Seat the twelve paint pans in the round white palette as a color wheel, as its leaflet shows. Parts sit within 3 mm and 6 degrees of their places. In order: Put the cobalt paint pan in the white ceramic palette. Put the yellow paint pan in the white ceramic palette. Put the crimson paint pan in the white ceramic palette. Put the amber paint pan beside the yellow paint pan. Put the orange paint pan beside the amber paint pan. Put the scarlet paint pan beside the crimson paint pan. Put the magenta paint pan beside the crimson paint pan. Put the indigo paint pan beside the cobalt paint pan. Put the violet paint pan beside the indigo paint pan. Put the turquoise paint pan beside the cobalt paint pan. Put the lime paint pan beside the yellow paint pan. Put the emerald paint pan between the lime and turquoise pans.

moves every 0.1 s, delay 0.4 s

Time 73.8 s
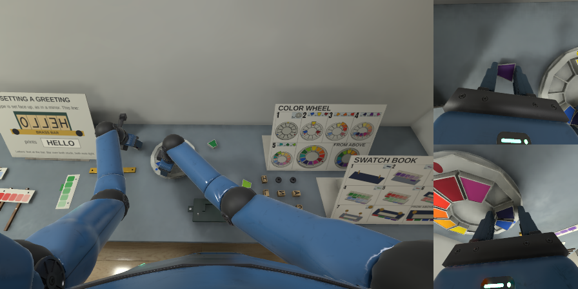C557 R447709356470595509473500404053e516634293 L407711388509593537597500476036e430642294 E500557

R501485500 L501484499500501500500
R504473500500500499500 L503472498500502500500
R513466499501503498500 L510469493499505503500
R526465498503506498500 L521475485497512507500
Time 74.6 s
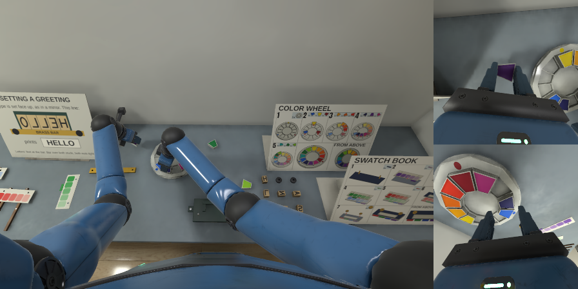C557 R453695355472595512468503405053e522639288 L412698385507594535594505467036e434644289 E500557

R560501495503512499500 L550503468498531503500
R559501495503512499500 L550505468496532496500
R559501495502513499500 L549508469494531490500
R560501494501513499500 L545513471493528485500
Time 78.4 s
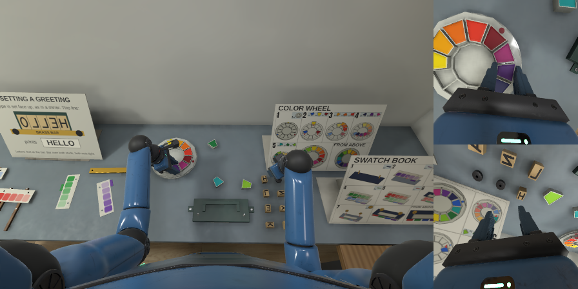C557 R561691346502593536414520454053e556656247 L458708356537592509524500403040e445653271 E500557

L500493499
L501485500500499500500
L503475500500499501500
L511474497502497504500
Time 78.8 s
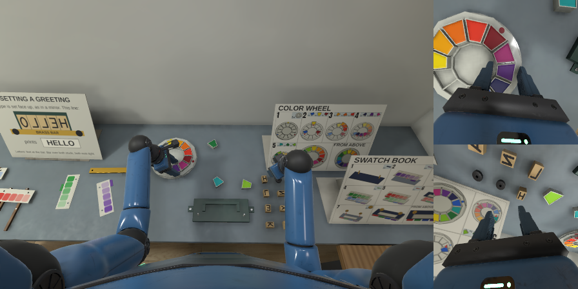C557 R561691346502593536414520454053e556656247 L458708355537592510524500403053e445653270 E500557

L523481494505492508500
L536490489506488509500
L548496485506487507500
L555500483503486502500
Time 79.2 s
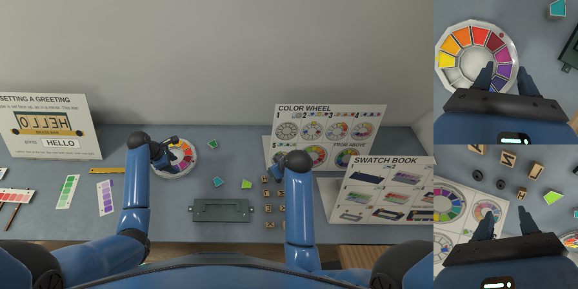C557 R561691346502593536414520454053e556656247 L460699355534593512527502404053e446653269 E500557

L558503482498487496500
L555507483495488492500
L549511485495490492500
L538512488496493494500
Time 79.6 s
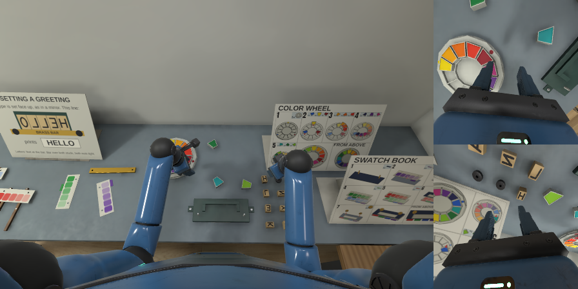C557 R560690346502593536413520454053e555656247 L480697349521595524544513411053e450655259 E500557

L522508492497496496500
L509504496498498497500
L503502499
hold
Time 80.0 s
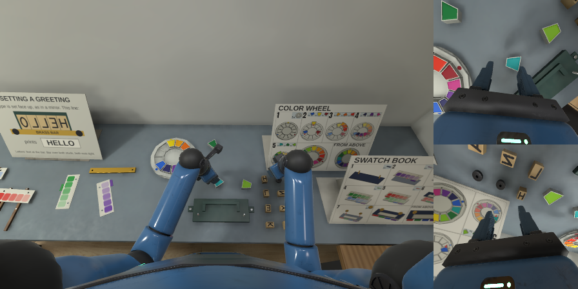C557 R561691346502593536414520454053e556656247 L502701342527594521559502419053e452655258 E500557

L500500501500500500500
hold
L500500500
L500502500
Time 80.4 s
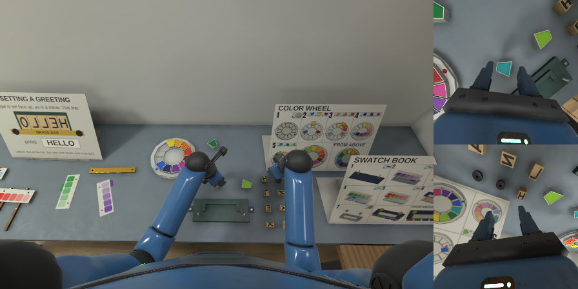C557 R561690346502593536414520454053e556656247 L504702341528594520560500420053e453655258 E500557

L500507501500501500500
L500512502
L499515502500501500500
L499515501
